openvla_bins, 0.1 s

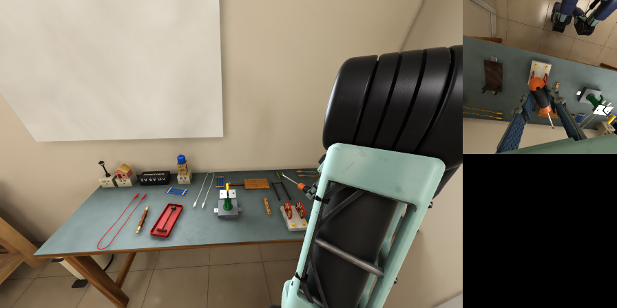R 326 149 606, -12 72 68, -85 28 -44, 32. Base. Camera 666, 0 -86 -51

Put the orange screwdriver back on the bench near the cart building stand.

128 128 128 128 128 128 0 128 114 128
